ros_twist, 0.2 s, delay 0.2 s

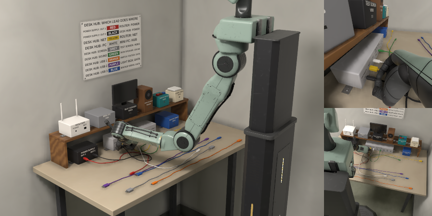R 709 -39 802, 55 -10 -83, -16 -99 2, 0, tips 22 46 128, 25 65 130, 8 53 82, -14 50 73. Base. Camera -765 1601 1760, 56 -76 -32, -80 -59 0

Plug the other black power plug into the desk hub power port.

twist: {linear: {x: 0.013, y: 0.002, z: 0.001}, angular: {x: 0.00, y: 0.00, z: 0.00}}
gripper: {position: 0.000}
thumb: {thumb_x: 0.000, thumb_y: 0.000, thumb_z: 0.000}
index: {index_x: 0.000, index_y: 0.000, index_z: 0.000}
middle: {middle_x: 0.000, middle_y: 0.005, middle_z: -0.008}
ring: {ring_x: 0.000, ring_y: 0.000, ring_z: 0.000}
cmd_vel: {linear: {x: 0.000, y: 0.000}, angular: {z: 0.00}}
